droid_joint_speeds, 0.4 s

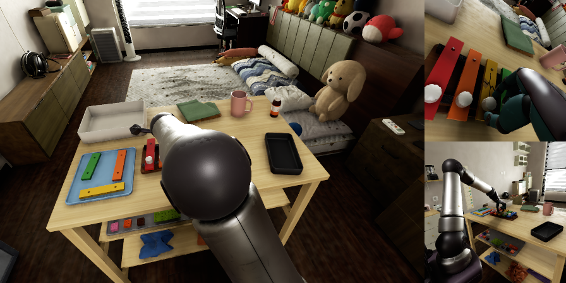R joints -52 32 -29 88 -12 34 47, 580 258 64, -2 1 -100, 99 -13 -2, 17, tips 15 24 124, 15 69 125, 7 44 74, -10 40 66, -22 39 59. Torso joints 545. Camera 25 151 612, 75 -4 -67, -5 -100 0

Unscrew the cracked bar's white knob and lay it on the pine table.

[0.02, 0.71, -0.35, -1.03, 0.42, 1.64, 1.52, 0.82, 0.000, 0.000, 0.000, 0.000, 0.000, 0.000, 0.000, 0.000, 0.000, 0.000, 0.000, 0.000, 0.000, 0.000, 0.000, 0.000]
